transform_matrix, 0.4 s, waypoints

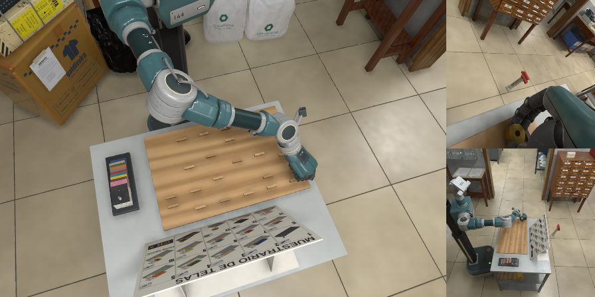R 641 106 27, 1 -1 -100, 93 38 0, 21, tips 15 27 124, 24 62 125, 7 63 125, -10 40 63, -21 39 57. Base. Camera 799 -317 946, -35 25 -90, 53 85 3
matrix: -0.376 0.927 0.009 0.641 0.927 0.376 -0.014 0.106 -0.016 0.003 -1.000 0.027; gripper: 0.021; thumb: 0.015 0.027 0.124; index: 0.024 0.062 0.125; middle: 0.007 0.063 0.125; ring: -0.010 0.040 0.063; little: -0.021 0.039 0.057
base: 0.000 0.000 0.000

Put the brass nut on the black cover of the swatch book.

matrix: -0.375 0.927 0.008 0.641 0.927 0.375 -0.014 0.106 -0.016 0.003 -1.000 0.044; gripper: 0.006; thumb: 0.016 0.038 0.122; index: 0.022 0.055 0.123; middle: 0.006 0.057 0.124; ring: -0.010 0.040 0.058; little: -0.020 0.040 0.054
